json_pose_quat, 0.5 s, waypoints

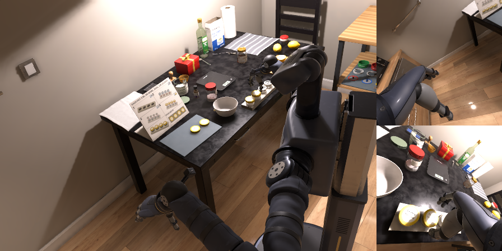R 376 -679 843, 0 0 -100, 78 -63 0, 66, tips 15 6 124, 24 88 125, 6 87 125, -10 41 60, -22 40 55. L 430 400 1028, 0 0 -100, -99 17 0, 96, tips 15 12 123, 21 -106 124, 4 -106 125, -13 -107 122, -28 -104 102. Base. Camera -2 894 1875, 38 -69 -61, -92 -37 -15
{"right": {"position": [0.376, -0.679, 0.843], "rotation": [0.000, 0.903, 0.430, 0.001], "gripper": 0.066, "thumb": [0.015, 0.006, 0.124], "index": [0.024, 0.088, 0.125], "middle": [0.006, 0.087, 0.125], "ring": [-0.010, 0.041, 0.060], "little": [-0.022, 0.040, 0.055]}, "left": {"position": [0.430, 0.400, 1.028], "rotation": [0.000, -0.644, 0.765, -0.001], "gripper": 0.096, "thumb": [0.015, 0.012, 0.123], "index": [0.021, -0.106, 0.124], "middle": [0.004, -0.106, 0.125], "ring": [-0.013, -0.107, 0.122], "little": [-0.028, -0.104, 0.102]}, "base": [0.000, 0.000, 0.000]}

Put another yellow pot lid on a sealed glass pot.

{"right": {"position": [0.376, -0.679, 0.847], "gripper": 0.064, "thumb": [0.015, 0.009, 0.124], "index": [0.023, 0.085, 0.125], "middle": [0.006, 0.085, 0.125], "ring": [-0.010, 0.040, 0.066], "little": [-0.022, 0.040, 0.059]}, "left": {"position": [0.431, 0.399, 1.028]}}
